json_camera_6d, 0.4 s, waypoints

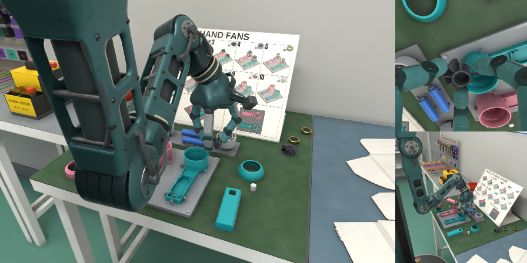R 34 18 623, 2 86 52, -96 16 -24, 36, tips 0 -26 152, 23 14 152, -22 13 152. Base. Camera 422, 0 -86 -51
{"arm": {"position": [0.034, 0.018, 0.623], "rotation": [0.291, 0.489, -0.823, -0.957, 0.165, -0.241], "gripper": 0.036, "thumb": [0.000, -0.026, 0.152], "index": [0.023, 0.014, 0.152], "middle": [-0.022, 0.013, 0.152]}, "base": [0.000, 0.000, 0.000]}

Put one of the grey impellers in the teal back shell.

{"arm": {"position": [-0.003, 0.025, 0.626], "rotation": [0.290, 0.489, -0.823, -0.957, 0.155, -0.246], "gripper": 0.021, "thumb": [0.000, -0.017, 0.149], "index": [0.013, 0.008, 0.148], "middle": [-0.011, 0.006, 0.148]}, "base": [0.000, 0.000, 0.000]}
